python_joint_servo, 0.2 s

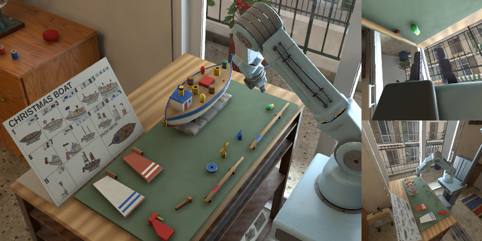R joints -8 47 -43 115 -6 26 -94, 464 -272 123, -13 -49 -86, 91 -41 10, 26. Torso joints 575. Base. Camera -31 942 1054, 44 -62 -65, -82 -57 0
arm.servo_j([-0.148, 0.822, -0.757, 2.000, -0.098, 0.454, -1.647])
arm.gripper.move(0.026)
torso.move(0.575)
base.move(0.000, 0.000, 0.000)

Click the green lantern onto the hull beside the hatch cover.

arm.servo_j([-0.193, 0.960, -0.835, 2.050, -0.136, 0.315, -1.596])
